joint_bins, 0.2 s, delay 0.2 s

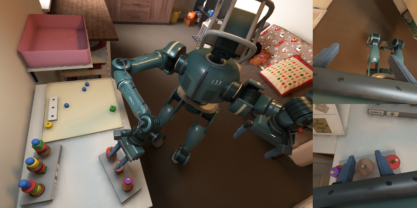R joints 94 19 -93 86 53 -86 -93, 615 -88 167, 61 -21 -76, -32 -95 0, 44. L joints 147 69 -108 121 -54 110 -125, 300 292 320, 0 0 -100, 0 -100 0, 110. Torso joints 296. Base. Camera 753 79 778, -60 -26 -76, -57 80 17

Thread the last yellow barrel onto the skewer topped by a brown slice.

124 151 128 134 127 141 114 103 128 128 128 128 128 128 128 255 128 128 128 128
